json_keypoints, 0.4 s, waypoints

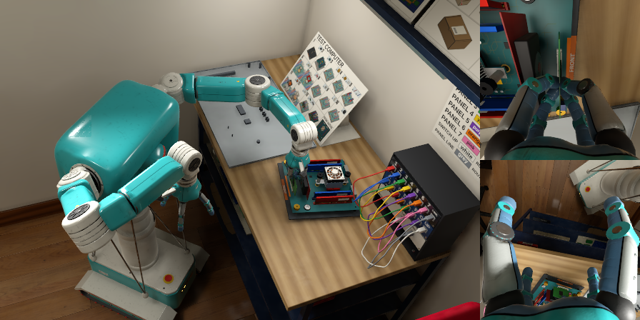R 367 -176 241, 0 -1 -100, -24 97 -1, 126, tips 0 -73 123, 72 0 123, 0 72 123, -72 0 123. L 584 213 94, -1 0 -100, -27 -96 1, 0, tips 0 6 123, 7 0 122, 0 -7 122, -6 0 123. Base. Camera 781 -870 1326, -24 63 -73, 91 41 5
{"right": {"points": [366.6, -175.8, 360.9, 384.0, -247.4, 241.3, 349.3, -105.5, 240.6], "thumb": [0.0, -72.6, 123.2], "index": [72.4, 0.0, 123.3], "middle": [0.0, 72.4, 123.3], "ring": [-72.4, 0.0, 123.3]}, "left": {"points": [585.3, 213.5, 213.8, 581.7, 203.4, 93.8, 587.1, 222.7, 93.7], "thumb": [0.0, 5.6, 123.1], "index": [7.2, 0.0, 122.2], "middle": [0.0, -7.1, 122.4], "ring": [-6.3, 0.0, 122.8]}, "base": [0.0, 0.0, 0.000]}

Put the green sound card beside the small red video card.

{"right": {"points": [366.8, -175.7, 361.4, 384.3, -247.3, 241.9, 349.6, -105.4, 241.0], "ring": [-72.3, 0.0, 123.3]}, "left": {"points": [585.6, 212.6, 218.1, 581.4, 202.9, 98.1, 586.9, 222.1, 98.0], "thumb": [0.0, -12.5, 111.0], "index": [-15.8, 0.0, 105.2], "middle": [0.0, 15.8, 105.4], "ring": [17.6, 0.0, 104.8]}}
